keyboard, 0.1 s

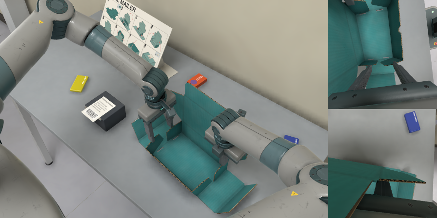R 192 951 598, 11 98 17, 69 5 -72, 0. L -22 938 719, 6 100 6, -73 8 -68, 79. Base. Camera 1038, -1 75 66, 100 1 0

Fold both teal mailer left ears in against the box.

L> d4 f6 w3 k1 j1 x13
